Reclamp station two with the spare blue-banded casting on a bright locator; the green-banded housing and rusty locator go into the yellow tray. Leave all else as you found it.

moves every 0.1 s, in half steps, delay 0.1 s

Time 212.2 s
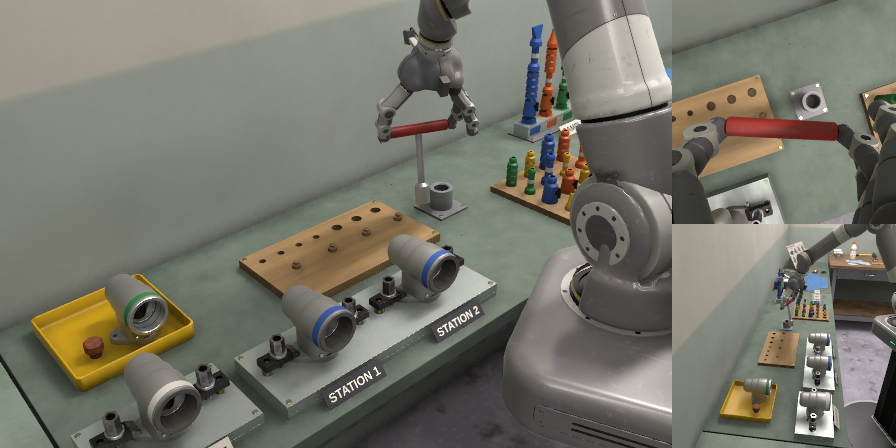C530 R536632568488593535593498536113t500429676i530596676m500565678r470595676e560515462

R542496537513470507500
R542496537514470508500
R539498537514470508500e556508526
R533502532512476508500
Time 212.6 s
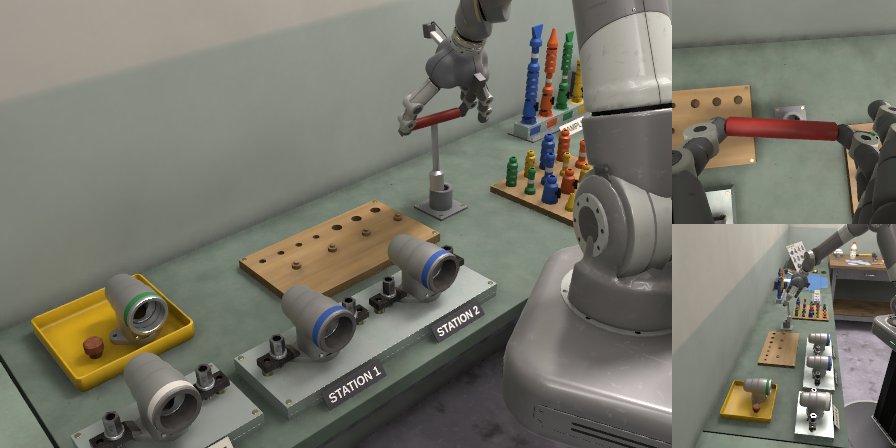C530 R545631577475588540582498557113t500429676i530596676m500565678r470595676e572516467

R525506523507482507500
R516506512504490504500
hold
hold
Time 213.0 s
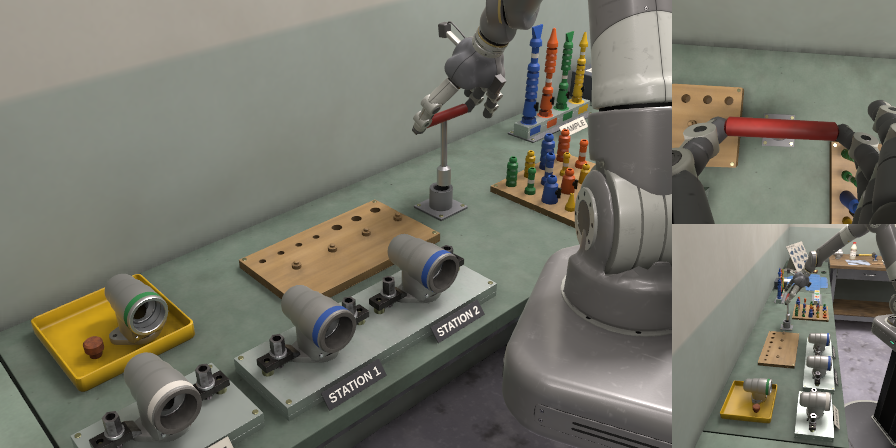C530 R548632580469586541577498563113t500429676i530596676m500565678r470595676e578517471

hold
R499504499504500501500
R500508497507500504500
R500508497
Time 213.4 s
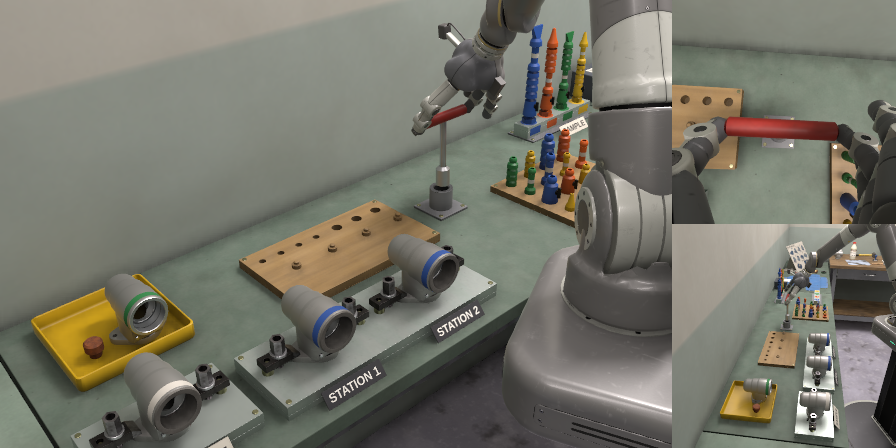C530 R548634580468584544577497563113t500429676i530596676m500565678r470595676e580517471

R501506499
hold
hold
hold
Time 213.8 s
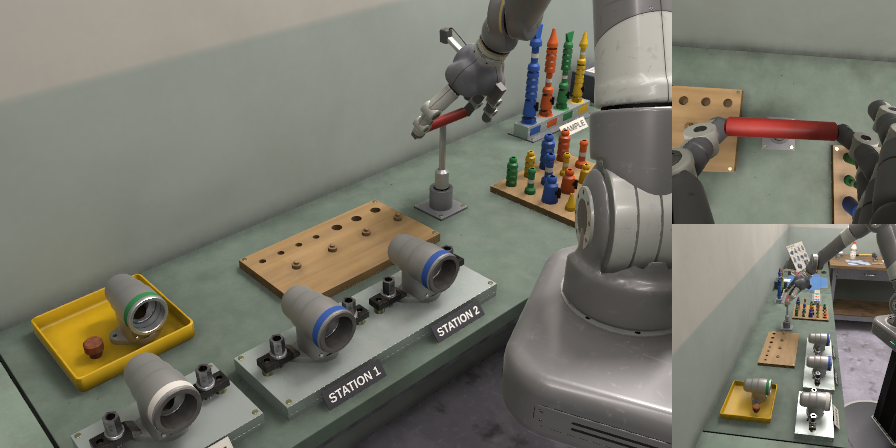C530 R548635580467584544577497563113t500429676i530596676m500565678r470595676e581518471

hold
R500504500501500501500
R500510500
R500518500
